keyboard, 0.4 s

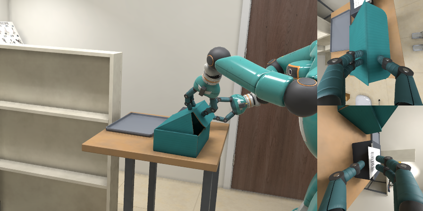R 254 369 1492, -93 35 -7, -36 -93 10, 25, tips 0 -21 145, 12 21 147, -12 20 146. L 154 289 1211, -14 81 57, 83 41 -37, 32, tips 0 25 145, 12 -23 146, -12 -24 146. Base. Camera 447, 1 23 97, 100 -5 0

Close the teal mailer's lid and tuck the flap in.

L> a4 r6 w2 k1 l3 z6 thumb 0 4 1 index 0 -3 1 middle 0 -2 1
